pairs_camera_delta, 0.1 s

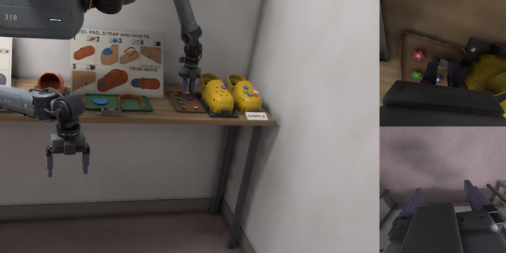R -377 135 1249, -14 91 40, -92 4 -40, 94. L -12 -171 1953, -14 91 40, 94 -1 35, 25. Base. Camera 657, 14 -91 -40

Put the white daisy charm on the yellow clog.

R: position x=+1 y=+0 z=+0 | L: position x=+9 y=-28 z=-17 rotation rx=+0.5 ry=+2.7 rz=+1.5 grip=-1
